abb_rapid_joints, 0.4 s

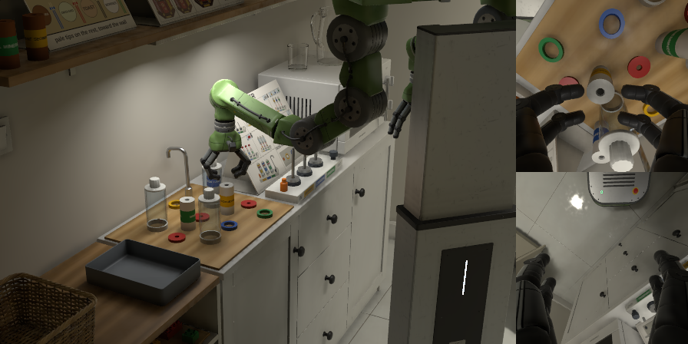R joints -13 -48 85 80 106 164 29, 366 -130 1031, 0 0 -100, 0 100 0, 126, tips 18 -74 147, 18 74 147, -18 74 147, -18 -74 147. L joints 37 -6 46 67 130 135 3, 419 451 923, 0 0 -100, 0 100 0, 40, tips 19 28 130, 18 -28 130, -18 -29 131, -18 28 130. Torso joints 810. Base. Camera -1525 891 1749, 89 -25 -38, -27 -96 -1
T_ROB_R: MoveAbsJ [-13.3,-47.8,85.4,80.5,105.8,163.9,29.0], vmax, fine, tool0;
T_ROB_R: g_MoveTo 126.1;
T_ROB_R: Set_thumb [18.4,-73.8,146.7];
T_ROB_R: Set_index [18.4,73.6,146.7];
T_ROB_R: Set_middle [-18.4,73.6,146.7];
T_ROB_R: Set_ring [-18.4,-73.6,146.7];
T_ROB_L: MoveAbsJ [36.7,-6.1,46.1,66.6,129.7,134.8,3.3], vmax, fine, tool0;
T_ROB_L: g_MoveTo 40.1;
T_ROB_L: Set_thumb [19.1,28.5,130.1];
T_ROB_L: Set_index [18.4,-27.7,130.3];
T_ROB_L: Set_middle [-18.4,-28.5,130.6];
T_ROB_L: Set_ring [-18.4,27.8,130.1];
Set_torso [809.5];
Set_base [0.0,0.0,0.0];

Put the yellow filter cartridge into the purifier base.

T_ROB_L: MoveAbsJ [36.5,-4.1,39.0,66.6,135.3,126.2,9.6], vmax, fine, tool0;
T_ROB_L: g_MoveTo 32.0;
T_ROB_L: Set_thumb [18.1,23.5,130.1];
T_ROB_L: Set_index [18.4,-22.7,130.3];
T_ROB_L: Set_middle [-18.4,-23.5,130.6];
T_ROB_L: Set_ring [-18.4,22.8,130.2];
Set_base [0.1,0.0,0.0];
